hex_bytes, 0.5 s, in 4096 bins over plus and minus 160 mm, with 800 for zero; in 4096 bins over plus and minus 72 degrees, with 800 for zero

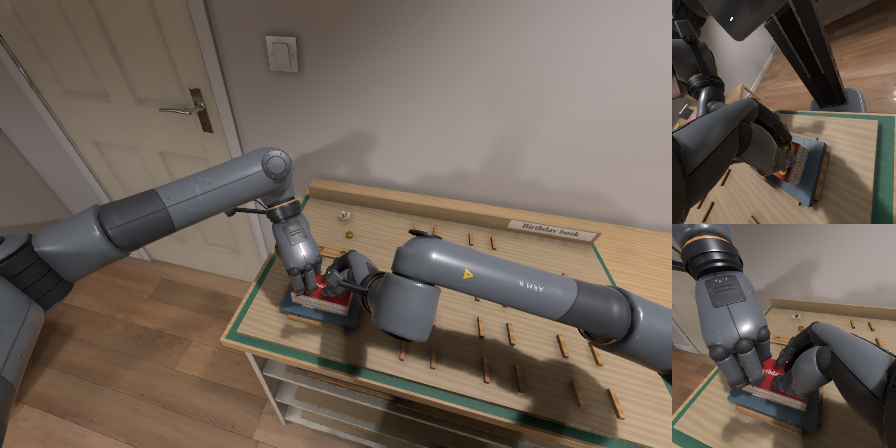R -12 465 325, -59 79 16, 26 0 96, 13, tips 17 32 124, 25 62 124, 6 62 125, -13 40 66. L -75 470 333, 1 100 0, -53 1 85, 15, tips 18 -31 124, 25 -63 125, 6 -61 125, -13 -40 59. Base. Camera 558, 0 68 73, 100 0 0

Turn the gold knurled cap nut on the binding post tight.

800800800800800800D8480080080080080080080081E8018008008007FE7F58048008092A6CB48008208018057E38048007E7800800800800800800800
